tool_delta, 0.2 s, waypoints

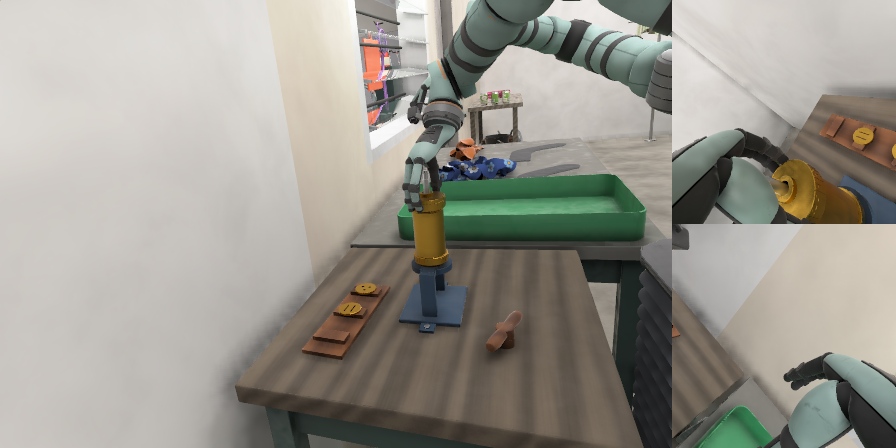R 211 97 952, 0 100 0, -96 0 30, 81, tips 13 -10 103, 18 89 104, 3 90 105. L 119 194 668, 0 100 -1, 62 1 78, 62, tips 12 -2 105, 18 -76 105, 4 -77 105. Camera 391, -4 31 95, 99 14 0

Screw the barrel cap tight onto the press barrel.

R500500500500500500500 L500499499500500500491t500495500i500504500m500505500
